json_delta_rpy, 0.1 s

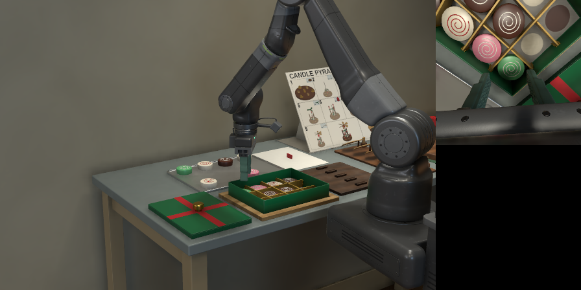R 505 169 77, 1 0 -100, -81 59 -1, 53. Base. Camera -1036 982 685, 87 -41 -29, -43 -90 -1

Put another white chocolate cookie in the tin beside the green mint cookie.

{"arm": {"position": {"x": 19.5, "y": 8.5, "z": 1.6}, "rotation": {"roll": 0.0, "pitch": 0.0, "yaw": 3.7}, "grip": 0.57}}
